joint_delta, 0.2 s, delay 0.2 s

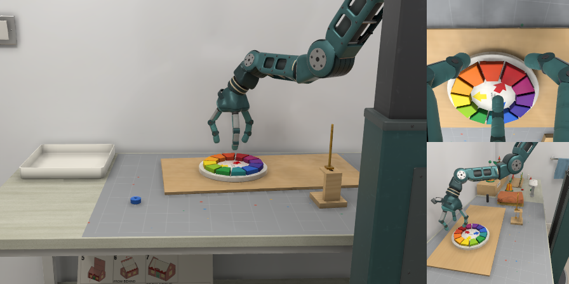R joints -35 28 60 24 -54 141, 482 321 76, 1 0 -100, -42 -91 0, 78, tips 0 -48 153, 41 24 153, -40 23 153. Torso joints 762. Base. Camera -1004 432 497, 96 -4 -28, -3 -100 1

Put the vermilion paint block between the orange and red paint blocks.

R585395773513311492523t500490500i510506500m489507500 B500500500
